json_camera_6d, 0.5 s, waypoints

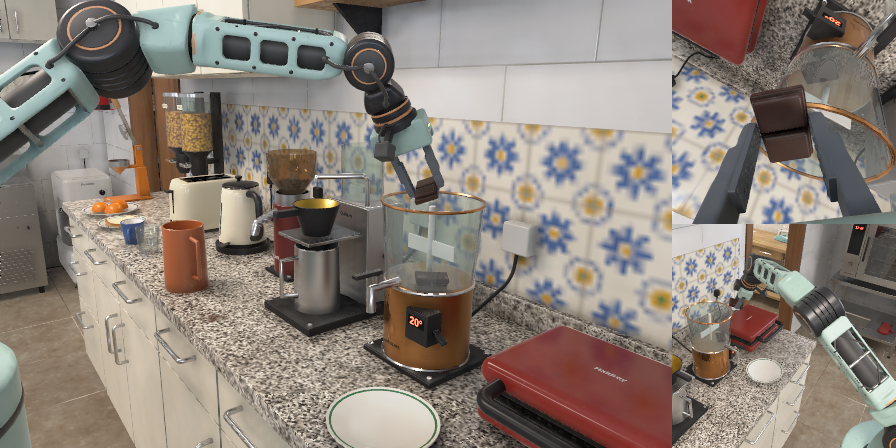R 151 -55 864, 44 80 41, -87 28 41, 38. Camera 1426, 0 -97 -25
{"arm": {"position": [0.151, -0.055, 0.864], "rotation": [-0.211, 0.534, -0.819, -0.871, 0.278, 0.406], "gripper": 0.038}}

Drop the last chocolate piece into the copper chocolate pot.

{"arm": {"position": [0.205, -0.118, 0.959], "rotation": [-0.421, 0.722, -0.549, -0.700, 0.126, 0.703], "gripper": 0.033}}
